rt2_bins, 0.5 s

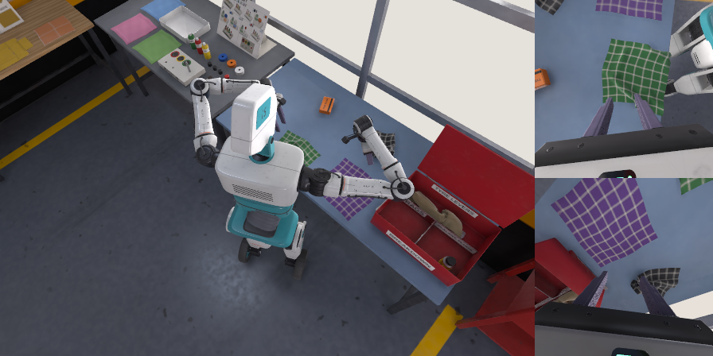R 347 -420 183, 11 -26 -96, 93 36 1, 74. L 437 44 152, -6 -25 -97, -97 22 0, 50. Base. Camera -556 -314 1489, 44 21 -87, 30 -95 -8

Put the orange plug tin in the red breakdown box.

0 192 194 123 120 128 194 107 128 128 128 128 128 128 156 128 128 128
